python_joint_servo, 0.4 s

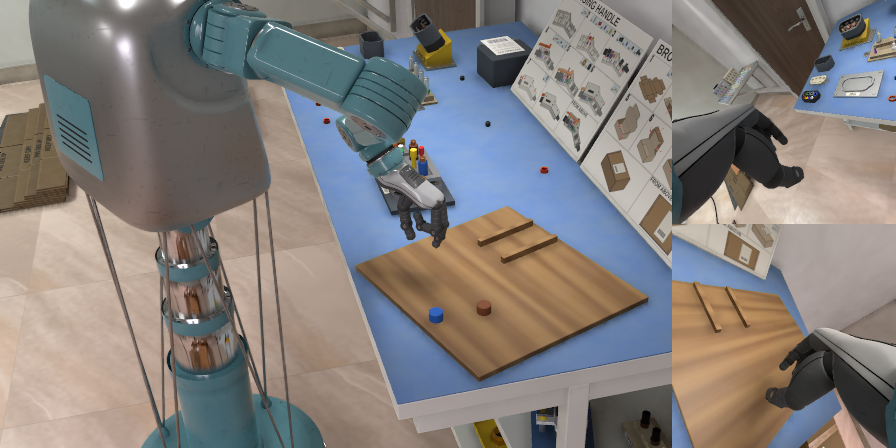R joints 74 86 -120 140 25 -91 145, 238 -432 92, -1 1 -100, 27 -96 -1, 20, tips 15 22 124, 15 72 126, 6 43 74. L joints 71 101 -76 123 56 -62 64, 378 498 247, 0 0 -100, -87 -50 0, 26, tips 15 -18 124, 15 -75 125, 7 -43 74. Torso joints 424. Base. Camera -668 -1409 949, 51 69 -52, 77 -63 -8
right.servo_j([1.288, 1.509, -2.090, 2.435, 0.443, -1.589, 2.522])
right.gripper.move(0.020)
right.move_thumb(0.015, 0.022, 0.124)
right.move_index(0.015, 0.072, 0.126)
right.move_middle(0.006, 0.043, 0.074)
left.servo_j([1.247, 1.755, -1.323, 2.151, 0.986, -1.081, 1.111])
left.gripper.move(0.026)
left.move_thumb(0.015, -0.018, 0.124)
left.move_index(0.015, -0.075, 0.125)
left.move_middle(0.007, -0.043, 0.074)
torso.move(0.424)
base.move(0.000, 0.000, 0.000)

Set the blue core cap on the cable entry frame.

right.servo_j([1.228, 1.875, -2.179, 2.312, 0.234, -1.192, 2.351])
right.move_thumb(0.015, 0.023, 0.124)
right.move_index(0.015, 0.071, 0.126)
left.servo_j([1.248, 1.753, -1.320, 2.150, 0.987, -1.086, 1.111])
